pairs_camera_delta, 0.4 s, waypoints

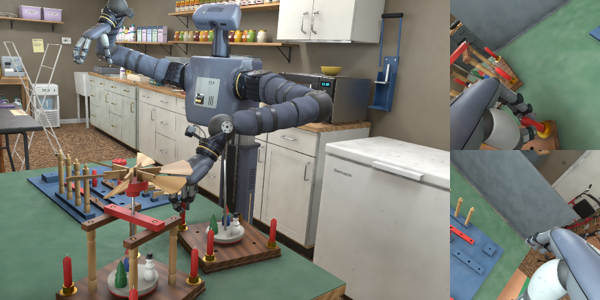R -463 -319 1392, -5 97 24, -66 15 -74, 96, tips 15 -12 123, 21 106 124, 4 106 125, -13 107 122, -28 104 102. L -108 141 977, -9 97 23, 69 -11 71, 6, tips 15 -33 124, 24 -53 126, 7 -55 125, -10 -43 57, -22 -42 51. Base. Camera 466, 5 -97 -24

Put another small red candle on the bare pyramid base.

R: position x=+0 y=+0 z=+0 | L: position x=-1 y=+6 z=+2 rotation rx=-0.5 ry=+0.1 rz=-0.5 grip=-6 thumb thumb_x=+1 thumb_y=-7 thumb_z=-2 index index_x=-1 index_y=+3 index_z=-1 middle middle_x=-1 middle_y=+5 middle_z=-2 ring ring_x=+0 ring_y=+0 ring_z=-1 little little_x=+1 little_y=+1 little_z=+1 | base forward=+0 left=+0 turn_left=+0.0
